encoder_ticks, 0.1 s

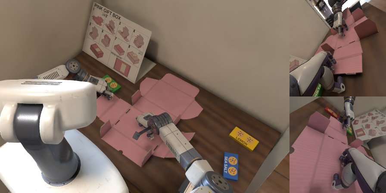R joints 51 6 -85 76 54 -44 -4, 466 156 759, 1 0 -100, 27 96 0, 30, tips 14 16 107, 16 78 107, 6 44 74, -10 40 66, -21 39 59. L joints 4 57 -14 76 109 -61 -84, 459 420 771, 9 -15 -98, -49 85 -18, 30, tips 17 -16 107, 16 -79 108, 6 -44 74, -10 -40 66, -21 -39 60. Torso joints 724. Base. Camera -14 -301 1866, 45 42 -79, 67 -74 -1
2632,2115,1076,2912,2665,1544,2005,30,14,16,107,16,78,107,6,44,74,-10,40,66,-21,39,59,2092,2698,1886,2915,3283,1356,1093,30,17,-16,107,16,-79,108,6,-44,74,-10,-40,66,-21,-39,60,724,0,0,2048

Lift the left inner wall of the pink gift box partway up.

2616,2109,1070,2883,2672,1568,1987,28,22,19,110,15,79,108,6,43,74,-10,40,65,-21,39,59,2095,2687,1866,2961,3249,1388,1144,30,16,-16,107,16,-79,108,6,-43,75,-10,-40,67,-21,-39,60,723,0,0,2048
